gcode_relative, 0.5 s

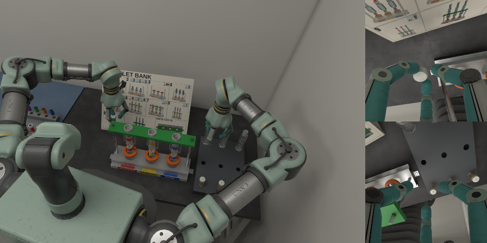R 526 -240 240, 0 0 -100, -64 -77 0, 46, tips 0 -31 147, 26 15 147, -26 15 147. L 525 192 162, 0 0 -100, 47 -88 0, 22, tips 0 17 146, 19 -10 146, -17 -9 146. Base. Camera -136 -253 1008, 66 14 -74, 32 -94 10

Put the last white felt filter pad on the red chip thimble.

T1 G91 G1 X0.0 Y0.0 Z0.0 A0.0 B0.0 C0.0 S46.0
T2 G91 G1 X-34.5 Y-54.7 Z83.9 A0.0 B0.3 C7.2 S18.5
